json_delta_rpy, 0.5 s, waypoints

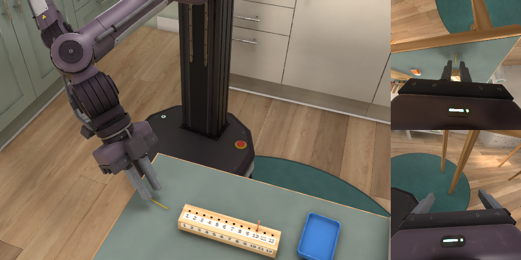R 400 -66 677, 33 77 -54, 93 -17 32, 110. L 658 276 830, 10 55 -83, -99 17 -1, 18. Camera 1057 594 1447, -65 -35 -68, -48 88 0

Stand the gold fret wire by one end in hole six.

{"right": {"position": {"x": -0.1, "y": 0.0, "z": 0.1}, "rotation": {"roll": 0.0, "pitch": 0.1, "yaw": 0.0}}, "left": {"position": {"x": 0.0, "y": -0.8, "z": -16.6}}}
